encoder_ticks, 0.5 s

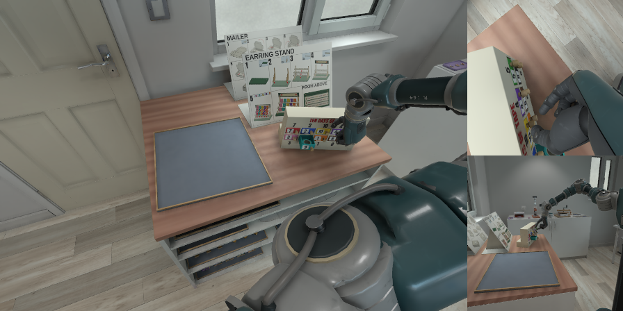R joints 53 126 -88 100 -91 50 -6, 174 -706 952, 60 -38 -70, -76 -1 -64, 9, tips 16 27 123, 17 59 124, 6 43 73, -9 40 65, -21 39 59. Torso joints 701. Base. Head -50 48. Camera 100 -67 1421, 43 -51 -74, -77 -64 0
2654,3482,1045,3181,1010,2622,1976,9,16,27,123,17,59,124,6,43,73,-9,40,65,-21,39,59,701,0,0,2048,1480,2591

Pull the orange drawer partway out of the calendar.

2577,3426,1077,3207,835,2681,1980,13,15,27,124,15,66,126,6,43,74,-9,40,66,-21,39,60,701,0,0,2048,1480,2591
